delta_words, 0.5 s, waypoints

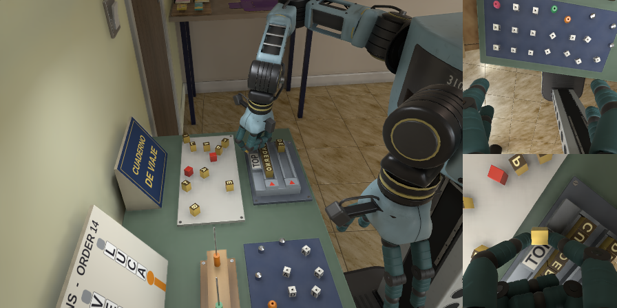R 45 560 738, -10 99 10, 77 1 64, 15, tips 19 -16 132, 19 16 132, -19 -19 81, -19 12 105. L 191 413 285, 0 100 0, -21 0 98, 112, tips 19 66 131, 19 -66 131, -19 -66 131, -19 66 131. Base. Camera 1504, -2 62 79, 100 3 0

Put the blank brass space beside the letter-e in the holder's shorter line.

R right 85 down 2 away 10 cw 35 close 14t500505499i500492497m500498504r500508490 L right 0 tipaway 0 B500500500
